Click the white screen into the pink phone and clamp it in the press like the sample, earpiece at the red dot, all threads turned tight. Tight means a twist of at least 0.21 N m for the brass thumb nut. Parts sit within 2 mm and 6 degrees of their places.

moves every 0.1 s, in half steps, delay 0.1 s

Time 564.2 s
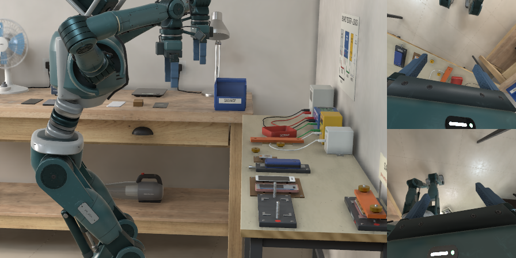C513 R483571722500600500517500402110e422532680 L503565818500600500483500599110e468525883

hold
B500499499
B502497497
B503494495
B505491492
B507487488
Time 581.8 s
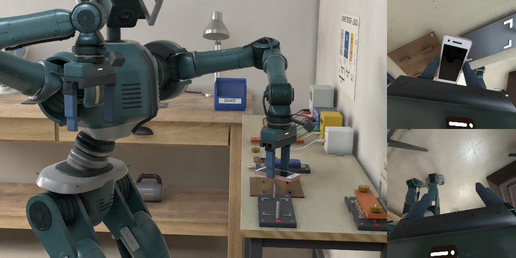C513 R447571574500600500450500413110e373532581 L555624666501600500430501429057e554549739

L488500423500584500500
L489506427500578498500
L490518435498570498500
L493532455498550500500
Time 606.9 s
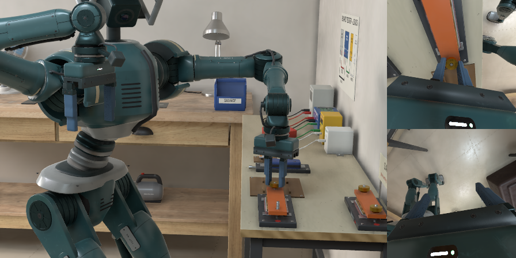C513 R447571574500600500450500413110e373532581 L553629663501600501420500561027e555559736

L500500498500610502500e500496498
L498500498500610502500
L498500498500612502500
L498500498500612502500
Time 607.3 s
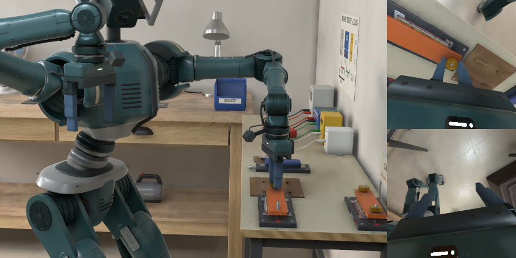C513 R447571574500600500450500413110e373533581 L553629663501600500502500600027e555559737

L498500500500610502500
L498500500502610502500e500494498
L498500500502610502500
L498500500500610502500
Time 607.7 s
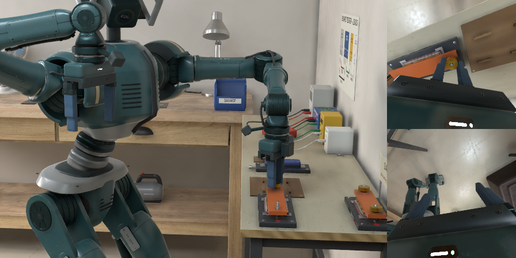C513 R447571574500600500450500413110e373533581 L553629663501600500575499566027e555559736

L500500500500604502500
L500500500500564502500
L500500500500522500500
hold
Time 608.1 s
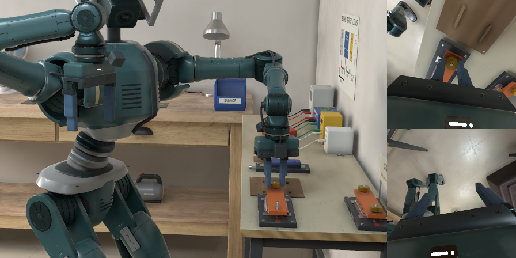C513 R447571574500600500450500413110e373533581 L553629663501600500599499512027e555559737

L500500500500500502500
hold
hold
L500500500500454500510
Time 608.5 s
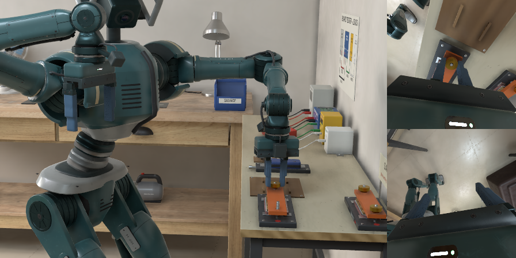C513 R447571574500600500450500413110e373533581 L553629663500600500599500511027e555559737

L500500500500406500509
L500500500500390500500e500496500
L500500500500390500500
L500500500500392498500
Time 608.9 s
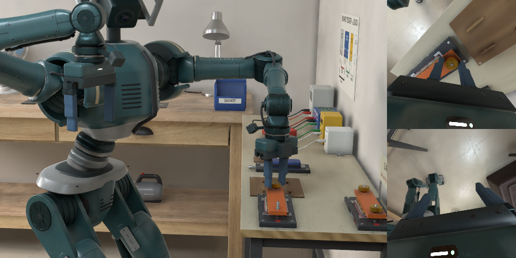C513 R447571574500600500450500413110e373533581 L553629663500600500572500570036e555559737

L500500500500390498500
L500500500500388500500e500494498
L500500500500390500500
L500500500500390500500
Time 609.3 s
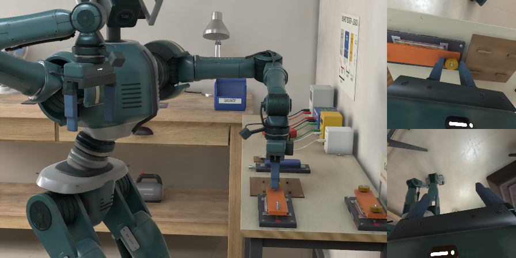C513 R447571574500600500450500413110e373533581 L553629663500600500507499600036e555559736

L498500500500390500500
L500500500500390498500
L500500500500390498500
L500500500500390500500e500494498
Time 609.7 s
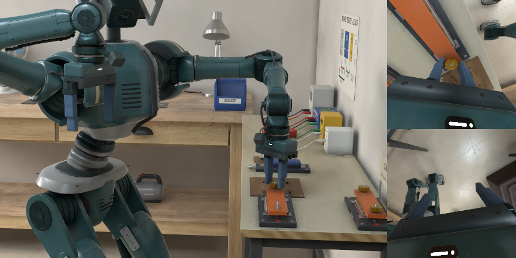C513 R447571574500600500450500413110e373533581 L553629663500600501431500572036e555559736

L500500500500388500500
L500500500500390498500
L500500500500390498500
L500500500500390500500
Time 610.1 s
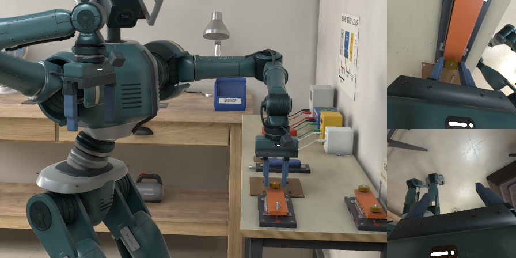C513 R447571574500600500450500413110e373533581 L553629663500600501400500496036e555558736

L500500500500390500500
L500500500500390498500e500494498
L500500500500390498500
L500500500500390500500
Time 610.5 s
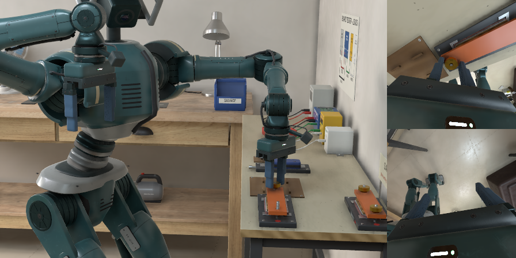C513 R447571574500600500450500413110e373533581 L553629663501600500444501417036e555558736

L500500500500390500500
L500500500500390500500
L500500500500390500500e500494498
L500500500502390500500
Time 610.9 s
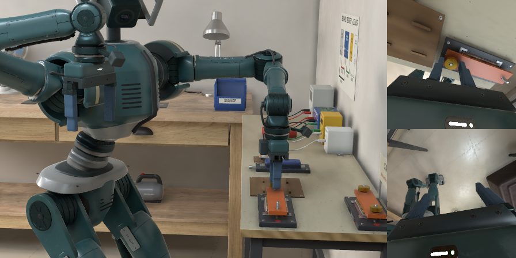C513 R447571574500600500450500413110e373533581 L553629663500600500524500403036e555558736

L500500500502390498500
L500500500500390498500
L500500500500404500485
L500500500500482500500
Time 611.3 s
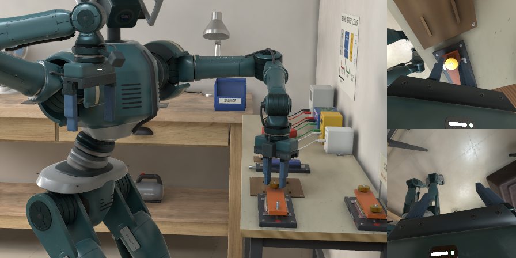C513 R447571574500600500450500413110e373533581 L553629663501600501583500444036e555558736

L500502500500566500500
L500502500500604502500e500496500
L500502500500612502500
L500502500500610500492
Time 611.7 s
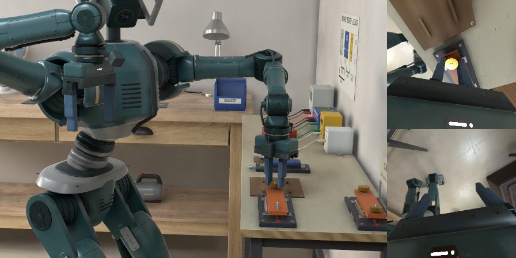C513 R447571574500600500450500413110e373533581 L553629663500600501565500424028e555558736

L502500500500610500500
L502500500500610502500
L500502500500610502500
L500502500498610500504e500498498
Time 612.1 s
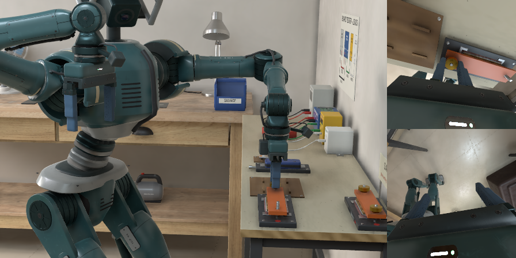C513 R447571574500600500450500413110e373532581 L553629663500600501488501401027e555559736

L500502500498612502500
L500502498500610502500
L500502498500610502500
L500502498500610502500
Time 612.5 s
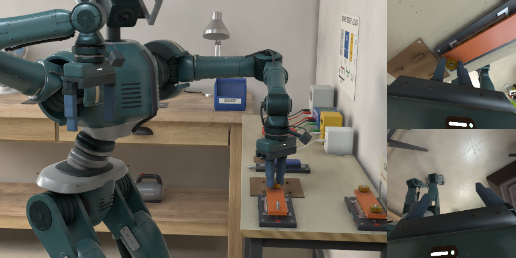C513 R447571574500600500450500413110e373533581 L553629663500600501418501443027e555558736

L500502500500610502500e500496498
L500502498498610502500
L500502498498610502500
L500502498500610502500
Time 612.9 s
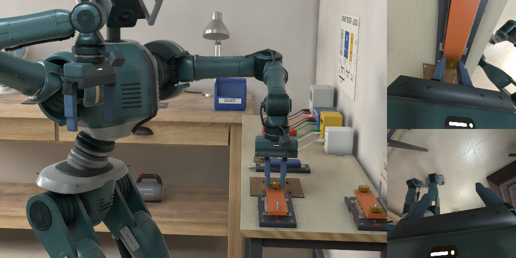C513 R447571574500600500450500413110e373533581 L553630663501600501405501532027e555559736

L500502498500610502500
L500502498500612502500
L500502498500610502500e500494498
L500502498500610502500
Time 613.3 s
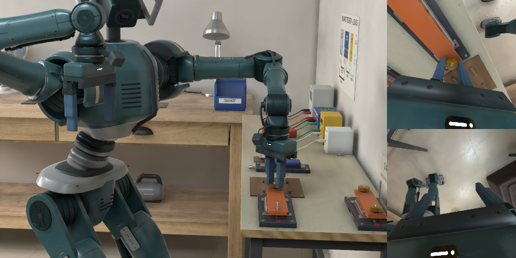C513 R447571574500600500450500413110e373533581 L553630663501600500461500592027e555559736

L500502500500610502500
L500502500500610502500
L500502500502610502500
L500502498502610502500
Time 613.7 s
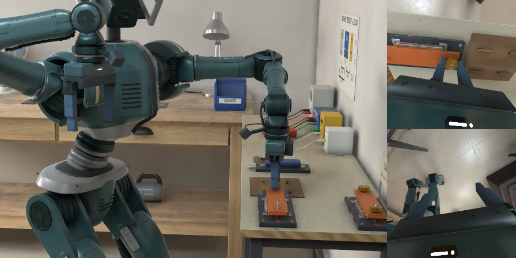C513 R447571574500600500450500413110e373533581 L553630663501600500532500595027e555559737

L500502498500610502500
L500502498500610502500e500498500
L500502500500604502500
L500502500500566500500
